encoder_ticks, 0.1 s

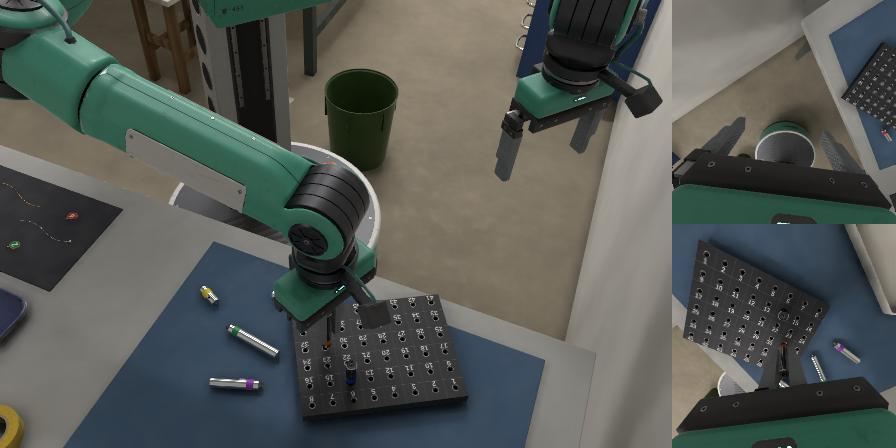R joints 98 26 -111 70 -77 76 -156, 726 -189 61, 0 0 -100, 29 -96 0, 12. L joints 96 27 -87 79 94 -97 52, 680 137 179, 0 0 -100, 0 -100 0, 110. Torso joints 552. Camera 1106 -371 729, -59 30 -75, 44 90 1
3166,2348,786,2846,1170,2913,270,12,3138,2357,1059,2946,3116,950,2643,110,552

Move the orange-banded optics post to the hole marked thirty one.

3164,2350,786,2847,1169,2911,270,0,3138,2357,1059,2946,3116,950,2643,110,552
